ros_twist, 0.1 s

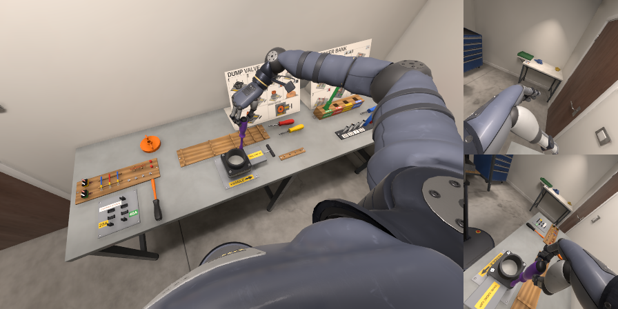R 523 -241 1128, -5 8 -100, -10 99 8, 20, tips 15 29 124, 23 65 125, 6 63 125, -11 43 56, -22 42 51. L 396 405 1463, 74 40 -54, 48 -88 0, 96, tips 15 12 123, 21 -106 124, 4 -106 125, -13 -107 122, -28 -104 102. Base. Head -22 57. Camera 112 -25 1613, 50 -21 -84, -38 -93 0

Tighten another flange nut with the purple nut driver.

right_twist: {linear: {x: 0.000, y: 0.000, z: 0.000}, angular: {x: 0.00, y: 0.00, z: 0.00}}
right_gripper: {position: 0.005}
right_thumb: {thumb_x: 0.000, thumb_y: 0.000, thumb_z: 0.000}
right_index: {index_x: 0.000, index_y: 0.000, index_z: 0.000}
right_middle: {middle_x: 0.000, middle_y: 0.000, middle_z: 0.000}
right_ring: {ring_x: 0.000, ring_y: 0.000, ring_z: 0.000}
right_little: {little_x: 0.000, little_y: 0.000, little_z: 0.000}
left_twist: {linear: {x: 0.000, y: 0.000, z: 0.000}, angular: {x: 0.00, y: 0.00, z: 0.00}}
left_gripper: {position: 0.096}
left_thumb: {thumb_x: 0.000, thumb_y: 0.000, thumb_z: 0.000}
left_index: {index_x: 0.000, index_y: 0.000, index_z: 0.000}
left_middle: {middle_x: 0.000, middle_y: 0.000, middle_z: 0.000}
left_ring: {ring_x: 0.000, ring_y: 0.000, ring_z: 0.000}
left_little: {little_x: 0.000, little_y: 0.000, little_z: 0.000}
cmd_vel: {linear: {x: 0.000, y: 0.000}, angular: {z: 0.00}}
head: {pan: 0.00, tilt: 0.00}
